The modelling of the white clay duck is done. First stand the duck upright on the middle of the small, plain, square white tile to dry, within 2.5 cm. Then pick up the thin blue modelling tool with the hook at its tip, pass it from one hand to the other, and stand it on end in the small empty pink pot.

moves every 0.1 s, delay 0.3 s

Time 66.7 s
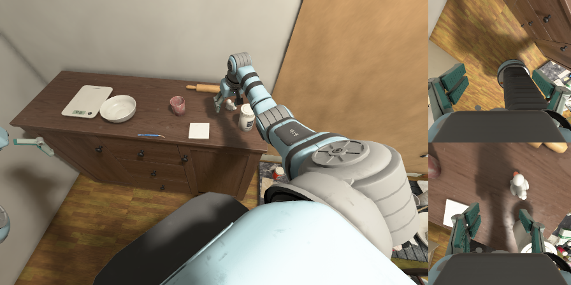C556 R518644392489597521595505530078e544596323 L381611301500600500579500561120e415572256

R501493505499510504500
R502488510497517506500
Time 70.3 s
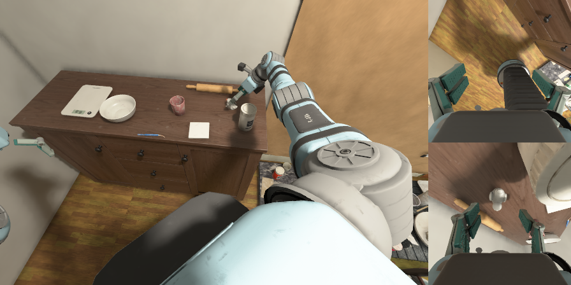C556 R531643406460587529440500420078e553584330 L381611301500600500579500561120e415572256

Re505515500 L500516500e500517500
Re504516501 L500518500e500518501
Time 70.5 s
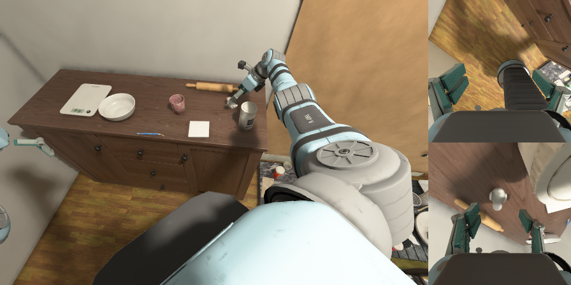C556 R531641406460587529440500420078e554584329 L381611301500600500579500561120e415573256

Re504515501 L500519500e500520500
Re503515502 L500521499e500521500
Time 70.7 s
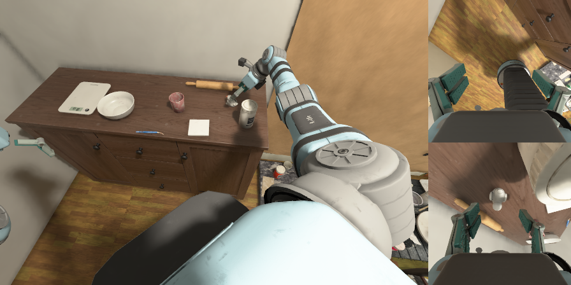C556 R531638406460587529440500420078e555585329 L381612301500600500579500561120e415573256

Re502514502 L500521499e500521500
Re502513503 L500521500e501521500
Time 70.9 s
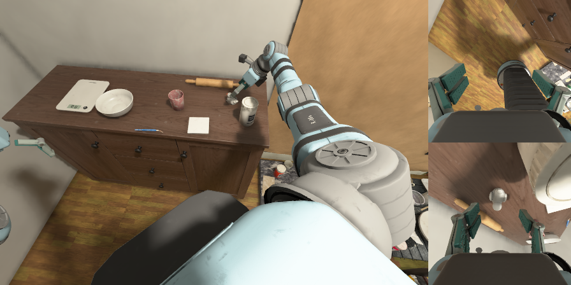C556 R531634406460587529440500420078e556584329 L381612301500600500579500561120e415573256

Re501513503 L500521500e500520500
Re501513503 L500520500e500520500
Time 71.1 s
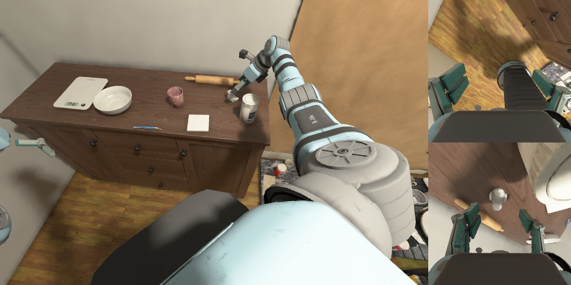C556 R531630406460587529440500420078e557584329 L381612301500600500579500561120e415573255

Re500512503 L500519500e499520499
R500500500e499511503 L500518500e500519500
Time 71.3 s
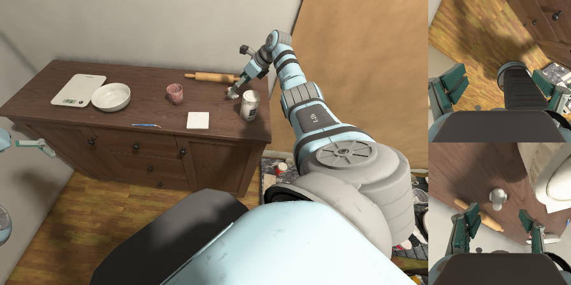C556 R531626406460587529440500420078e558583329 L381612301500600500579500561120e415573255

Re499511504 L500519499e500520500
Re499512504 L500519499e500520500
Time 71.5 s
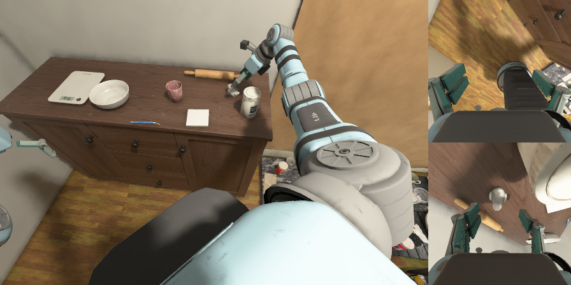C556 R531621406460587529440500420078e558581330 L381613301500600500579500561120e415573255

Re498512504 L500518500e500519500
Re498511504 L500515500e499518501
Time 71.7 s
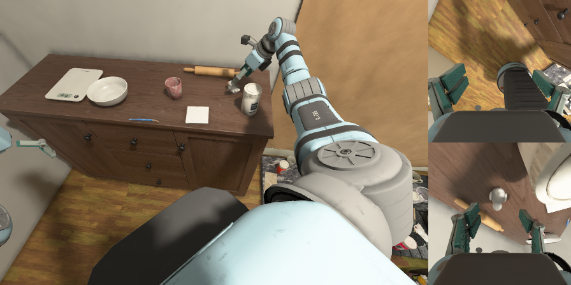C556 R531617406460587529440500420078e558580330 L381613301500600500579500561120e415573255

Re498510504 L500513500e500516501
Re498507503 L500512500e500513500
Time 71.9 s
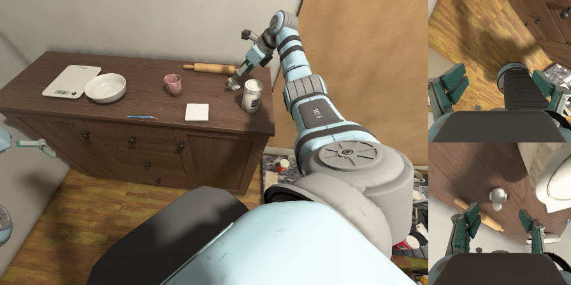C556 R531613406460587529440500420078e558578331 L381613301500600500579500561120e415573255

Re498504502 L500509500e500509500
R500501500 L500507500e500507500
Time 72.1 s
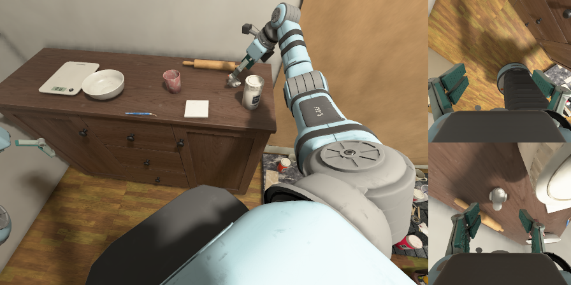C556 R531609406460587529440500420078e558576332 L381612301500600500579500561120e415573256

L500505499
L500503500
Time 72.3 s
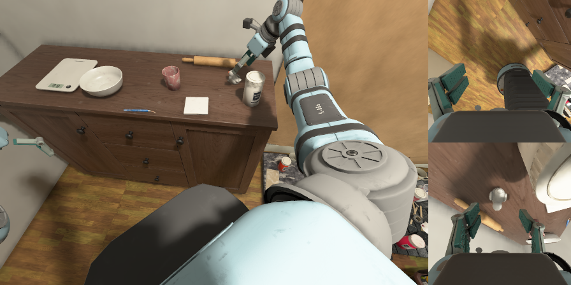C556 R531605406460587529440499420078e558575332 L381611301500600500579500561120e415572256

hold
hold
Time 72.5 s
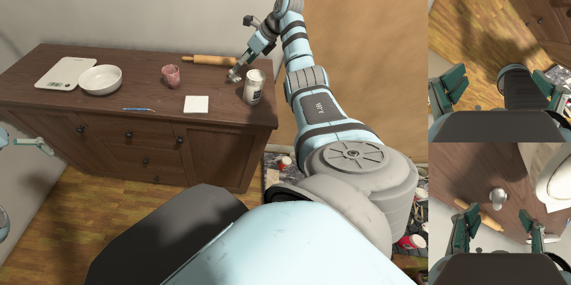C556 R531604406460587529440499420078e557574333 L381611301500600500579500561120e415572256

R498506502
R495512504
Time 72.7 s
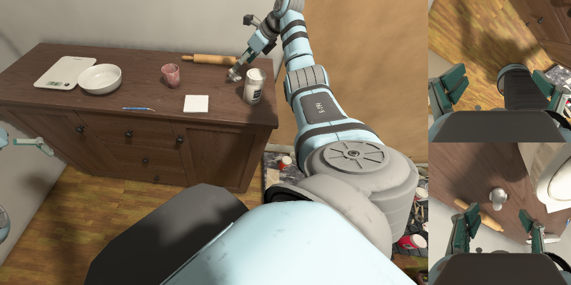C556 R531603406460587529440499420078e557574333 L381611301500600500579500561120e415572256

R492521507501500499500
R490528510
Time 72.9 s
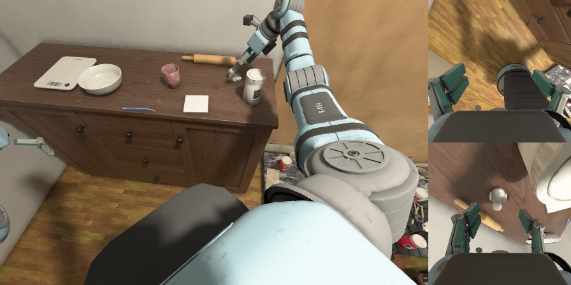C556 R531603406460587529440499420078e557574333 L381611301500600500579500561120e415572256

R490528510501500499500
R492522507501500498500
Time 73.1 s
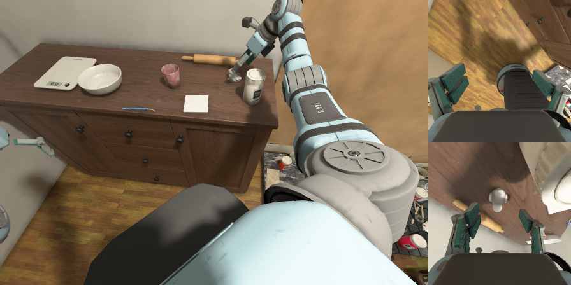C556 R530606407460587529441499420078e556574333 L381611301500600500579500561120e415572256

R495514504 L500500499
R497508503
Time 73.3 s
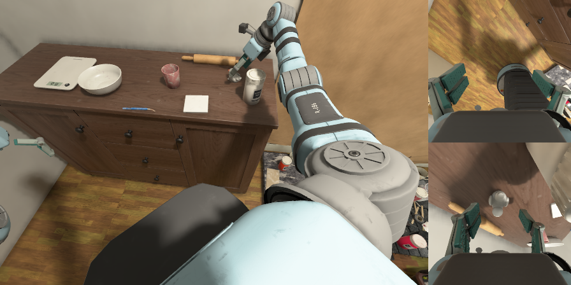C556 R528612409460587529441500419078e553574333 L381611301500600500579500561120e415572256

hold
hold
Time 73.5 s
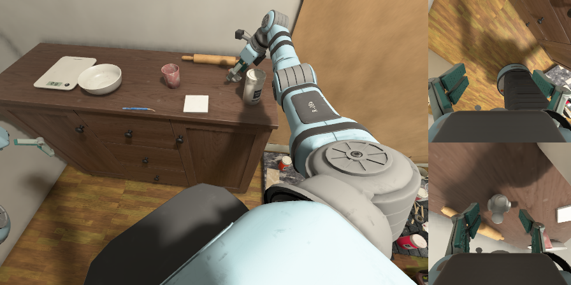C556 R526617410461587529441501419078e550573334 L381611301500600500579500561120e415572256

hold
R500500500501500500460
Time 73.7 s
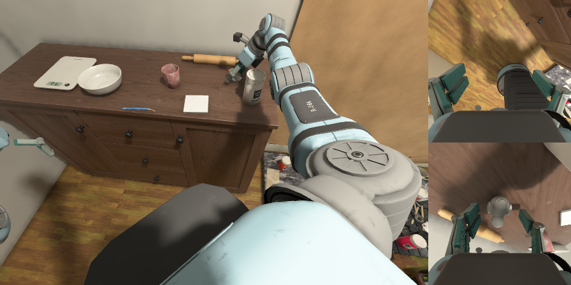C556 R526619411461588529441501419078e549573334 L381611301500600500579500561120e415573256

R500500500501500500460
R500500500500500500460
